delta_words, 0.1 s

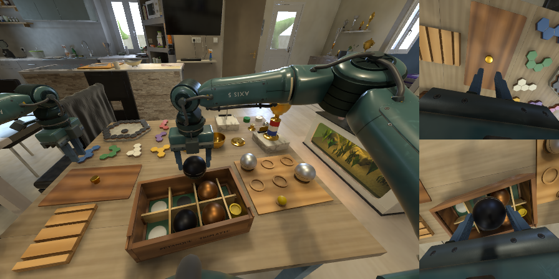R -46 309 315, 1 100 0, 99 -1 13, 72. L -464 334 384, -1 100 0, -10 0 100, 26. Base. Camera 486, 0 57 82, 100 0 0

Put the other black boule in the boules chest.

R left 37 down 6 near 20 ccw 5 close 10 L right 0 B500500500
